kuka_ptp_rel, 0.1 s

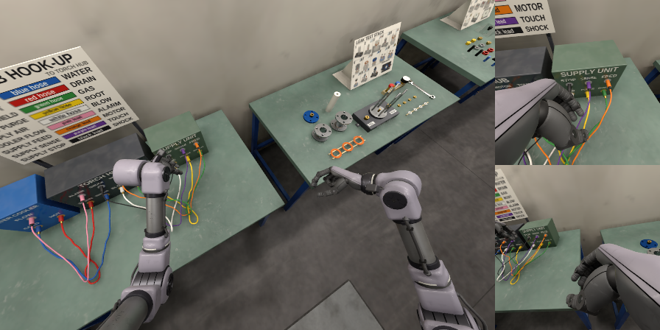R joints 0 42 122 77 -75 28, 421 -242 279, -29 63 -72, 95 27 -15, 23, tips 15 28 125, 22 66 125, 5 66 125, -11 40 66, -27 38 59. L joints 12 7 110 7 -94 59, 519 279 223, 8 -51 -86, -68 -66 33, 23, tips 15 -28 125, 22 -66 126, 5 -65 125, -11 -40 66, -27 -38 59. Torso joints 632. Base. Head 0 64. Camera 222 0 874, 44 0 -90, 0 -100 0

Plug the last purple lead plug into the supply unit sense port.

R: GRIP(23.2)
L: PTP_REL {A1 -1.48, A2 2.72, A3 1.97, A4 5.48, A5 1.48, A6 -2.33}
L: GRIP(22.9)
